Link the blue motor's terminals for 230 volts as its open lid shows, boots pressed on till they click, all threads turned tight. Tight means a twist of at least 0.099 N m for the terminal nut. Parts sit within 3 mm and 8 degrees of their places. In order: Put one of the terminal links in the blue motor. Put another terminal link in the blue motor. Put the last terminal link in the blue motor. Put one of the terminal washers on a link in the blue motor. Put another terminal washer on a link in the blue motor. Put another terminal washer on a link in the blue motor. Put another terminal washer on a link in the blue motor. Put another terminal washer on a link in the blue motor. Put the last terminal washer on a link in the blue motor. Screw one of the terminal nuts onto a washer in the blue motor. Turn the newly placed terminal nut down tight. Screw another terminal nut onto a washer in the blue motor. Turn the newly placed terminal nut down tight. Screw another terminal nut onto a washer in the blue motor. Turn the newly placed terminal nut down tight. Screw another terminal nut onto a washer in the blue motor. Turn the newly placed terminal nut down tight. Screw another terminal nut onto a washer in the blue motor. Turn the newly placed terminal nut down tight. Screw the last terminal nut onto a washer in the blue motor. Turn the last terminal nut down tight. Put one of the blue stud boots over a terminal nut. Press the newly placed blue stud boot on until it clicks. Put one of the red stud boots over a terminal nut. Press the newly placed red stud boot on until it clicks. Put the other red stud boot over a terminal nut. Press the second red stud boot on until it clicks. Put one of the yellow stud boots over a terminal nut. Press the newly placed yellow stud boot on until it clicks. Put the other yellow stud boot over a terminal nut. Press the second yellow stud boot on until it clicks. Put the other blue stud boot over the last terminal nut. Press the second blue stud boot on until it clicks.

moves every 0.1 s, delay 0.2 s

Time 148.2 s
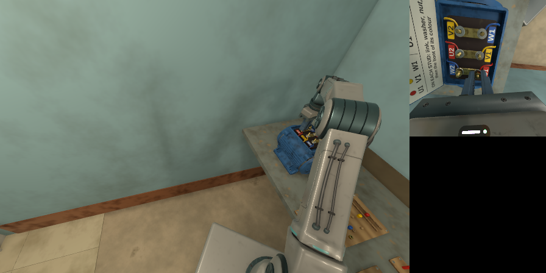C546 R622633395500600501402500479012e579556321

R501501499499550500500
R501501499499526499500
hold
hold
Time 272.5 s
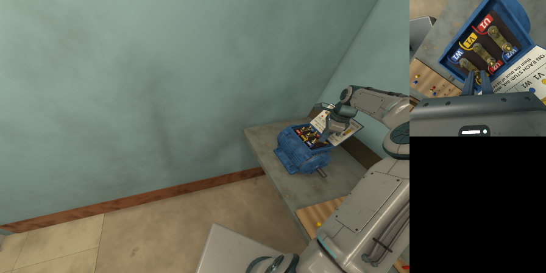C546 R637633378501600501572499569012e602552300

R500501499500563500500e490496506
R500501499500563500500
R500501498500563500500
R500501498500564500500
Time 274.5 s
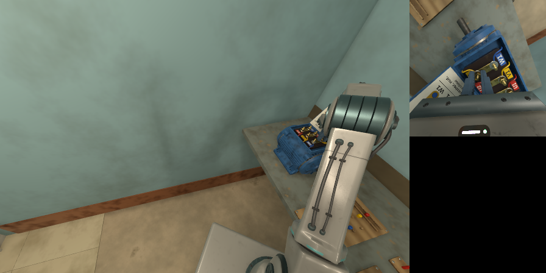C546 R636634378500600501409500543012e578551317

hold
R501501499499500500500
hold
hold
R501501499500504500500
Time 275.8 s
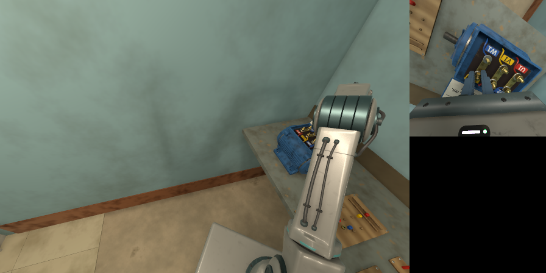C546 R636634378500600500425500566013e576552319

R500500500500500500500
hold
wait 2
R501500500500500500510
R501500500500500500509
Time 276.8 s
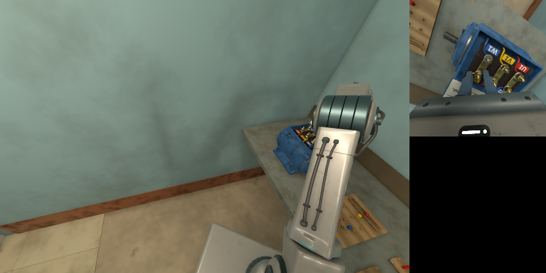C546 R636634378501600500425500566022e575552319

R501501500500466500500
R501500500500454500500
R500500500500451500500
R500500499500451500500
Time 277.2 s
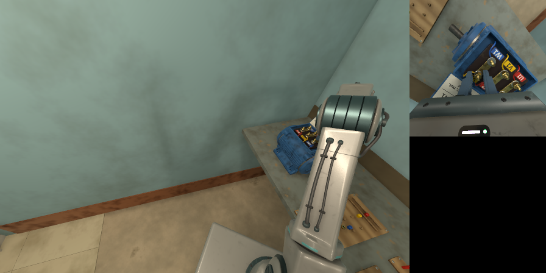C546 R636634378501600500405500531022e577551317

R500500499500452500478
R501500499500467500500
R501500500500485500500
hold
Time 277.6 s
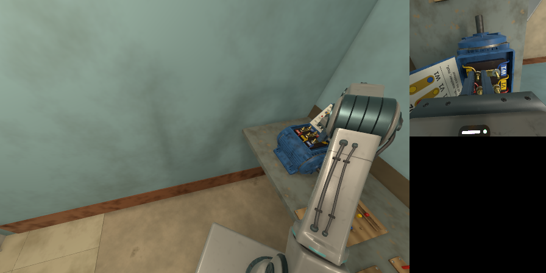C546 R637634378501600501405501470014e581550315

hold
R500500500500504500500
R500500500500508500500
R500500500500507500500
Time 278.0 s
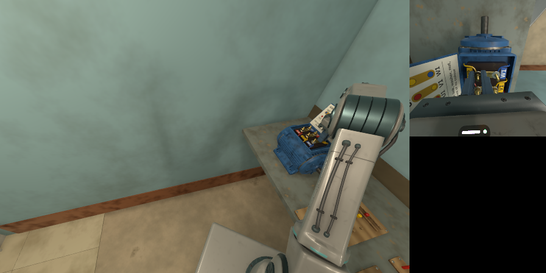C546 R637634378500600500405501468013e581550314

R500500500500504500500
hold
hold
R500500500500505500500
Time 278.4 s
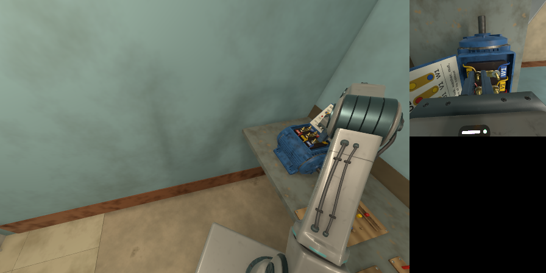C546 R636634378500600500403501474013e581550315

R501500500500508500500
R501500500500506499500
R501500500500503499500
hold
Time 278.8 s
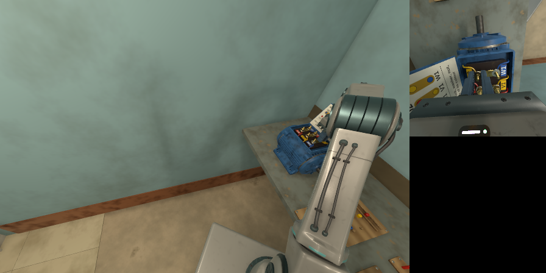C546 R636634378501600500402501481014e580550315

hold
R501500500500506500500
R501500500500511500500
R501500500500509500500
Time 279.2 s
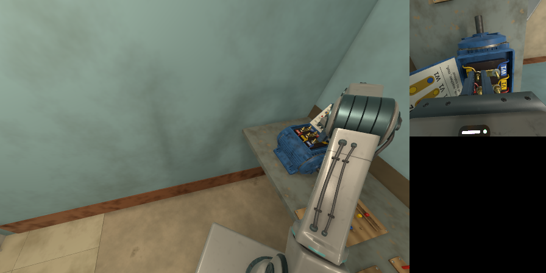C546 R637634378501600500401501484014e580550315

hold
hold
R501500501500504499500
R501500501501508499500
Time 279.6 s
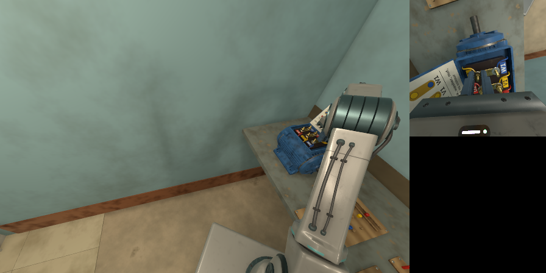C546 R637634378500600500400500492014e580551316

R501500501501511500500
R501500500500510500500
R501500500500506500500
hold
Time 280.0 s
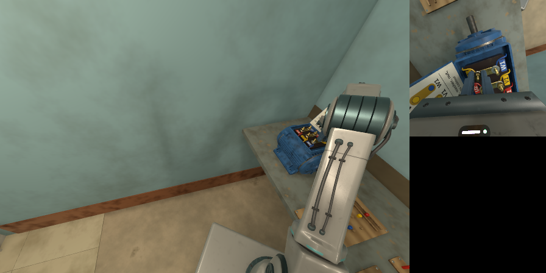C546 R636634378500600500400500504014e579551316

hold
R501500500500507499500
R501500500500512499500
R501500500500515500500
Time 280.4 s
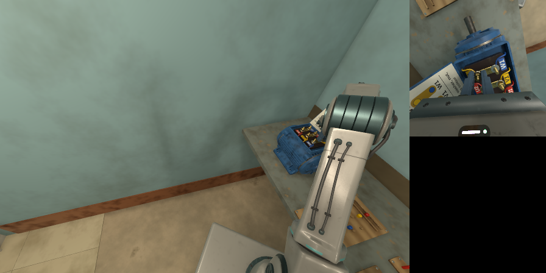C546 R636634378501600500400501509014e578551316

R501500500500514500500
R501500500500509500500
hold
hold
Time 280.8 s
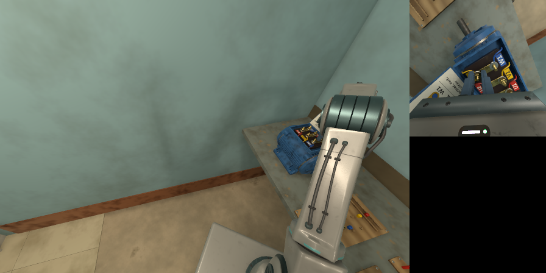C546 R636634378501600500403500526014e578551317

R502500500500501499510
R502500500500500499508
R501501500500500500500
hold
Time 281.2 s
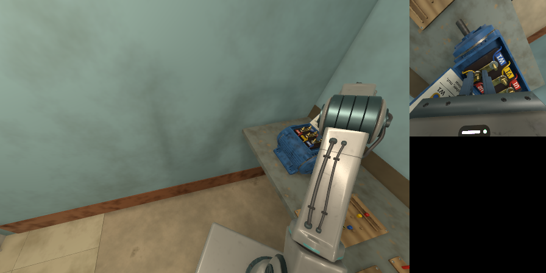C546 R637634378501600500404501527022e577551317

R499500500500497500500
R500500500500481500500
R500500500500463500500
R500500500500453500500
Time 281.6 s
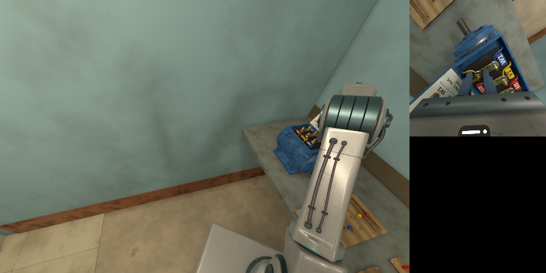C546 R637634378501600500401501510022e578551317

R500499500500451500500
R500499500500451500500
R500500500500454500478
R499500500500470500500
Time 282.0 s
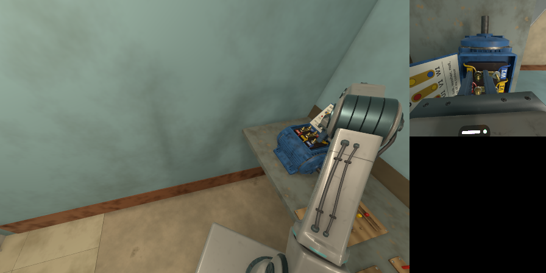C546 R637634378501600501413501451022e582550314

R500500500500488500500
hold
R500500500500501500500
R500500500500507500500
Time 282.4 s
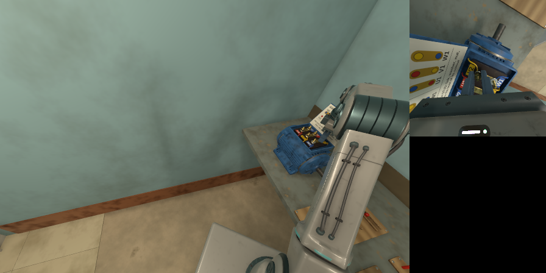C546 R637634378501600501429501430014e583549313

R500500500500514500500
R500500500500518500500
R500500500500518500500
R500500500500518500500
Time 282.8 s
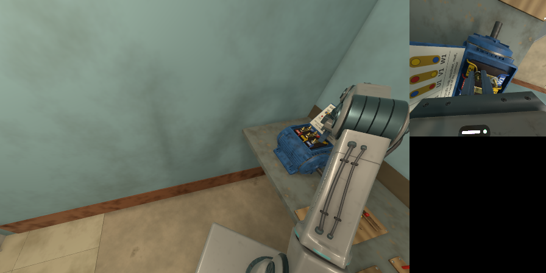C546 R637634378501600501418501443013e582550314

R500500500500518500500
R500500500500519500500
R500500500500518500500
R500500500500514500500
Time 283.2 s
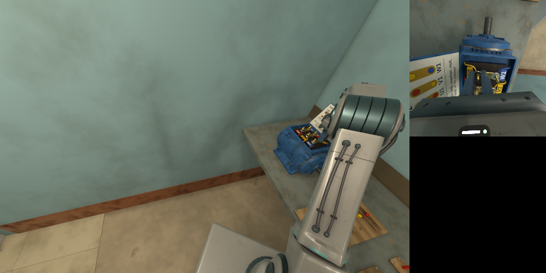C546 R636634378501600500405501468013e581550315

R501500500500510500500
R501500500500508500500
R501500500500507500500
R501500500500506499500
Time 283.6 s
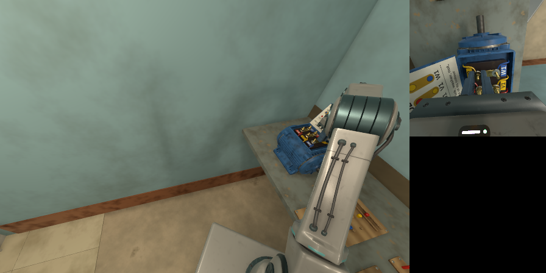C546 R637634378500600500402500480014e580551315

R501500500500507499500
R501500500500511500500
R501500500501516500500
R501500500501518500500
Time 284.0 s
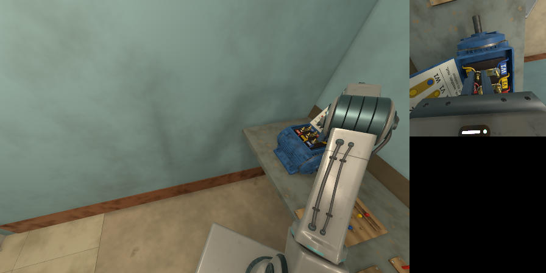C546 R637634378501600500400501491014e579551316

R501500500500519499500
R501500500500519500500
R501500500500518499500
R501500500500511500500
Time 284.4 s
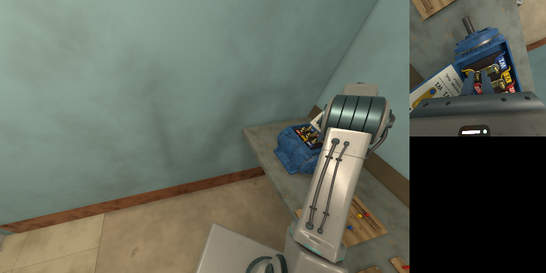C546 R636634378500600500401500517014e578551317

hold
R501500500500501500500
hold
hold
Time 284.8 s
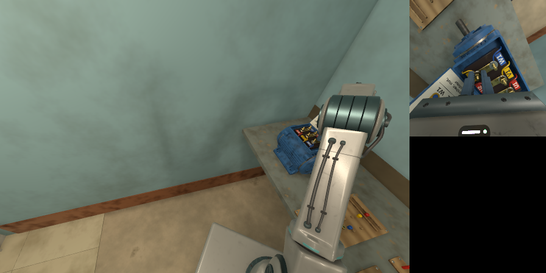C546 R636634378500600500404500527014e577552318

R501500500500500499510
R501500500500500499508
hold
hold
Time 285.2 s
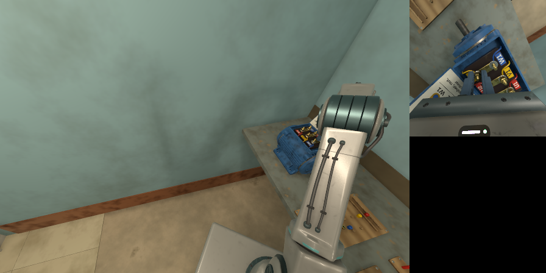C546 R637634378501600500404501527022e577551317

R500500499500496500500
R500500499500480500500
R500500500500463500500
R500500500500453500500e513496491
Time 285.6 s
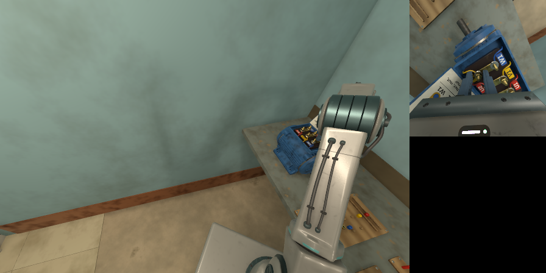C546 R637634378501600500401501517022e577551317

R500500500499451500500
R500499500499451500500
R500500500500454500478
R500500500500470501500
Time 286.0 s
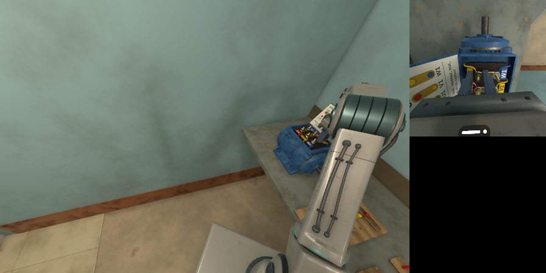C546 R636634378501600500413501451022e582550314

hold
hold
R500500499500501500500
R500500499500507500500
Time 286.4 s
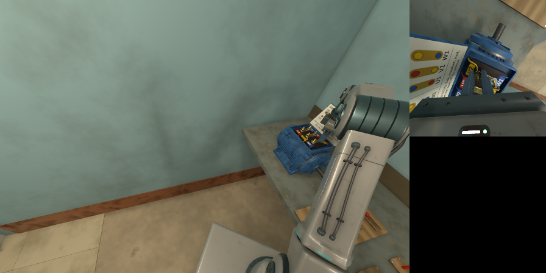C546 R637634378501600500429501430014e584550312

R500500499500514500500
R500500499500518500500
R500500500500519500500
R500500500500518500500
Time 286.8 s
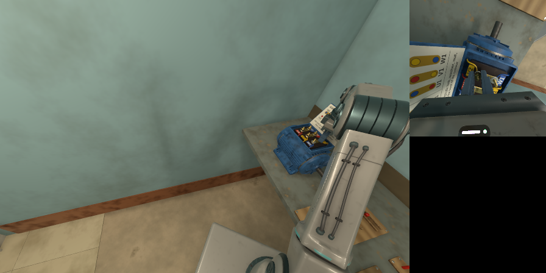C546 R637634378501600501418501442013e583550313

R500500501500518500500
R500500501500518500500
R500500501500518499500
R500500501500514499500
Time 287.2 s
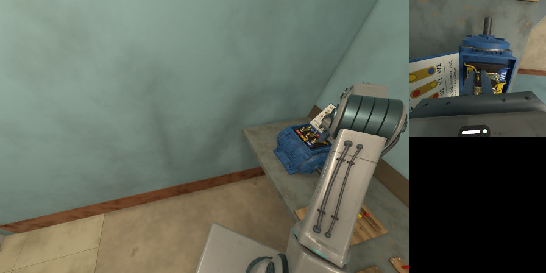C546 R637634378500600500406500465013e581550314

R501500501500510500500
R501500501501508500500
R501500500501507500500
R501500500500507500500
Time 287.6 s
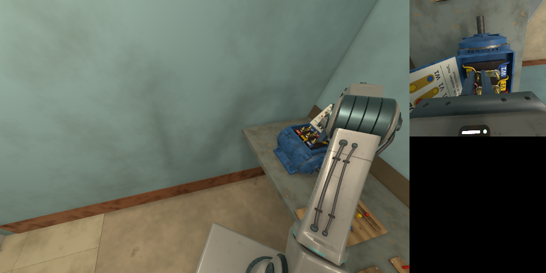C546 R636634378500600500402500480013e580550315

R501500500500507500500
R501500500500506499500
R501500500500506499500
R501500500500507500500
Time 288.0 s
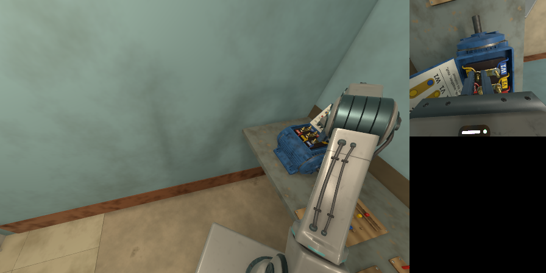C546 R637634378501600500401501489014e580550315

R501500500500507500500
R501500501500507500500
R501500501500507500500
R501500500501511499500
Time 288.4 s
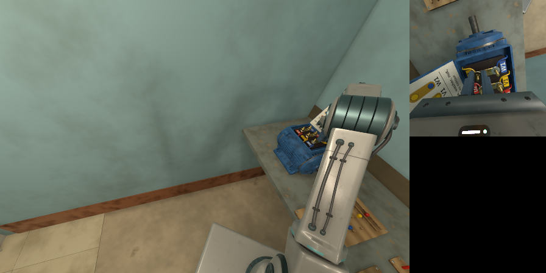C546 R636634378500600500400500498014e579551316

R501500500501516499500
R501500500500518500500
R501500500500517500500
R501500500500512499500
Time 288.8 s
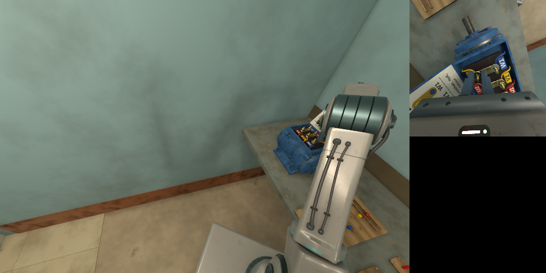C546 R636634378500600500401500517014e578551317

hold
R501500500500501500500
hold
R502500500500500500510
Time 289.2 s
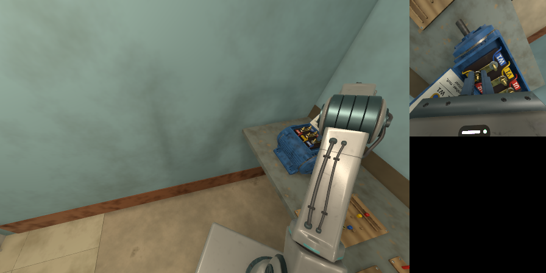C546 R636634378501600500404501527014e577551317

R502500500500500500508
R500500500500496500500
R499500500500480500500
R499500500500463500500
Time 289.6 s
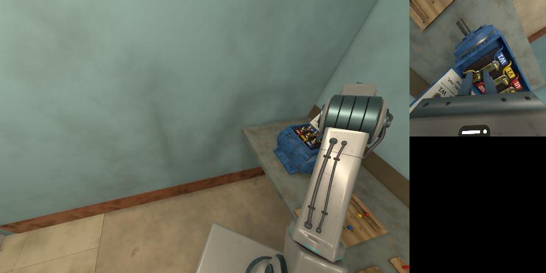C546 R637634378501600500403501525022e577551317

R500500500500453500500
R500500500500451500500
R500500500500451500500
R500500500499454500478
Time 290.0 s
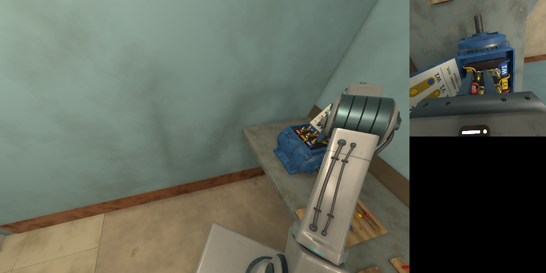C546 R637634378501600501406501467022e581550315

R500500500499470500500
hold
hold
R500500500500501500500
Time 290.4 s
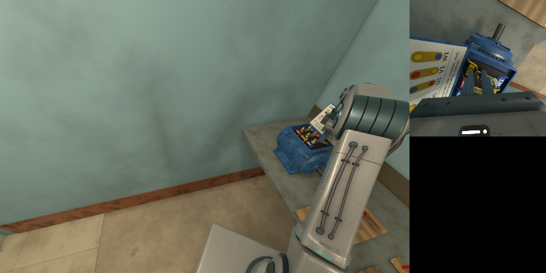C546 R637634378501600500429501430014e583550313

R500500500500507500500
R500500500500514500500
R500500500501518500500
R499500500501519500500
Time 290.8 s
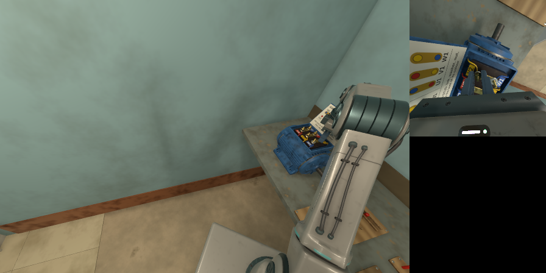C546 R637634378501600500422501437014e582550313

R499500501500519500500
R499500501500518500500
R500500501500518500500
R500500501501518500500
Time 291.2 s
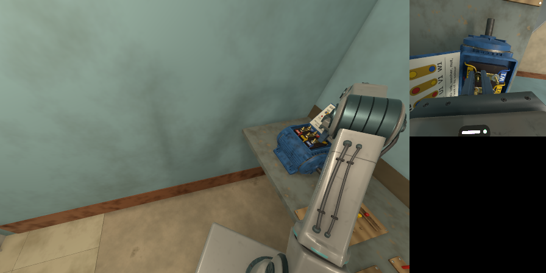C546 R637634378501600500408501460013e581550315

R501500500500519500500
R501500500500518500500
R501500500500514500500
R501500500501510499500
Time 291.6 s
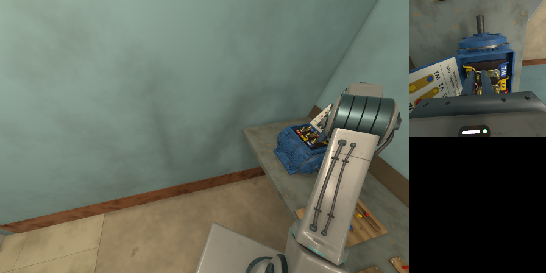C546 R637634378500600500401500484014e580551316

R501500500500507499500
R501500500500506500500
R501500500500506500500
R501500500500508500500
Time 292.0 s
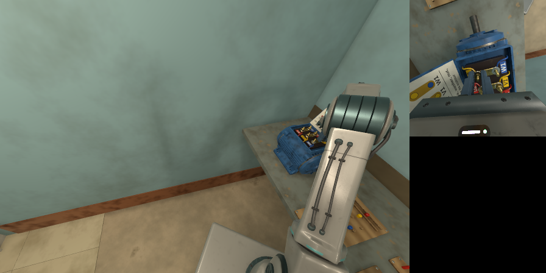C546 R637634378501600500400501495014e579551316

R501500500500512500500
R501500500500516500500
R501500500500518499500
R501500500500517499500
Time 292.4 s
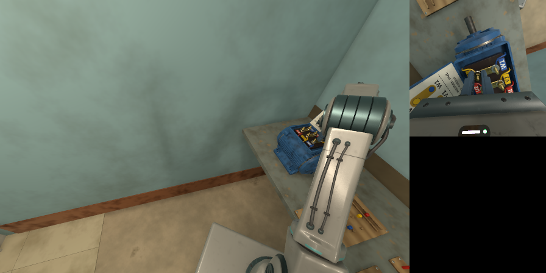C546 R636634378500600500401500511014e578551317

R501500500500511500500
R501500500500505500500
hold
hold
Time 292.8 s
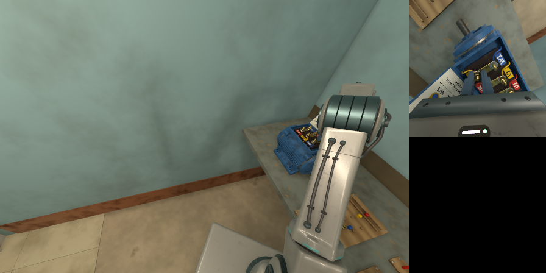C546 R636634378500600500404500527014e577552318

R501500499500500500510
R501500499500500500508
hold
R500500500
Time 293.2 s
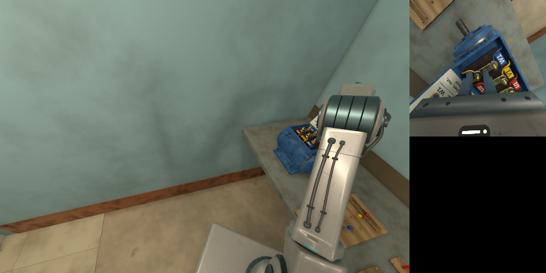C546 R637634378501600500404500527022e577552318

R500500500500496500500
R500500500500480500500
R499500500500463500500
R499500500500453500500
